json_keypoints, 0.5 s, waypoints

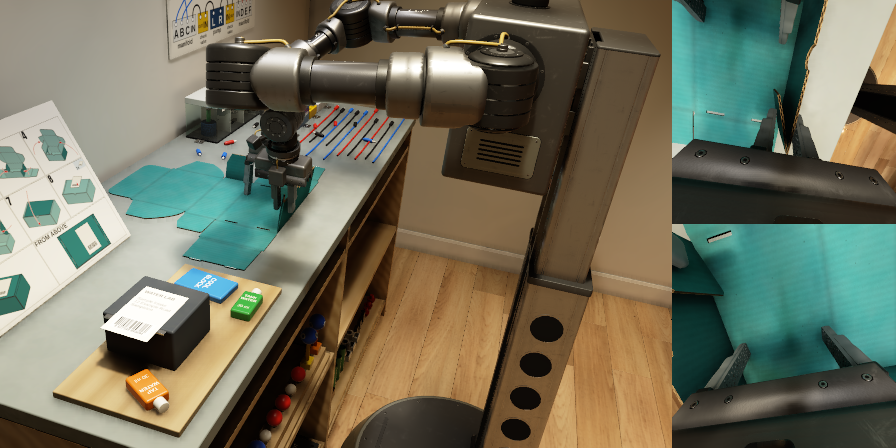R 539 -70 16, 0 20 -98, 100 0 0, 100. L 459 38 56, 0 -17 -99, -100 0 0, 22. Base. Camera 49 1160 663, 22 -85 -47, -95 -29 8
{"right": {"points": [538.5, -95.0, 133.8, 478.4, -70.3, 16.3, 598.8, -70.6, 16.4]}, "left": {"points": [458.9, 58.9, 174.6, 438.6, 38.4, 56.3, 480.4, 38.4, 56.5]}, "base": [0.0, 0.0, 0.000]}

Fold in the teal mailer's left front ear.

{"right": {"points": [537.7, -95.6, 118.9, 477.8, -70.8, 1.3, 598.1, -71.3, 1.5]}, "left": {"points": [517.2, 103.6, 226.1, 507.9, 92.3, 106.6, 527.8, 94.4, 106.5]}}
